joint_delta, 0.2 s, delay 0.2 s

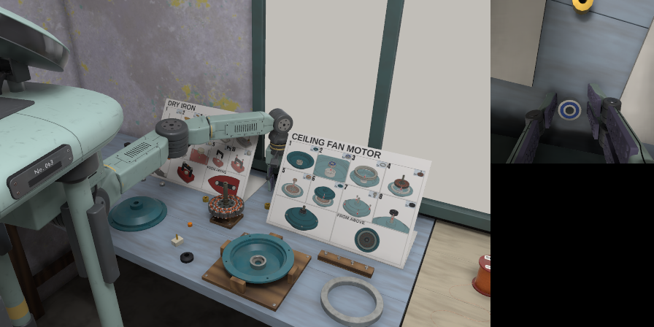R joints 5 95 98 49 82 87 126, 827 -330 804, 0 0 -100, -2 100 0, 41. Torso joints 618. Base. Camera -411 -629 1569, 84 28 -47, 31 -95 -2

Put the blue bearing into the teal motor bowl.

R511497501474500503516502 B500500500
